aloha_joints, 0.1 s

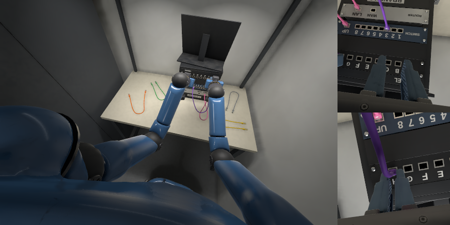R joints -16 33 84 -15 -49 14, 794 -49 235, 93 8 -35, -8 100 0, 11. L joints -13 29 104 -5 -82 5, 711 94 246, 78 -8 -62, 10 99 0, 27. Torso joints 665. Base. Camera 100 23 742, 56 19 -81, 32 -95 0
[-0.223, 0.515, 1.815, -0.093, -1.424, 0.088, 0.28, -0.287, 0.570, 1.470, -0.256, -0.854, 0.246, 0.12, 0.665, 0.000, 0.000, 0.000]

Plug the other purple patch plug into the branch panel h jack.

[-0.223, 0.514, 1.815, -0.094, -1.424, 0.088, 0.28, -0.290, 0.509, 1.454, -0.357, -0.617, 0.340, 0.05, 0.665, 0.000, 0.000, 0.000]
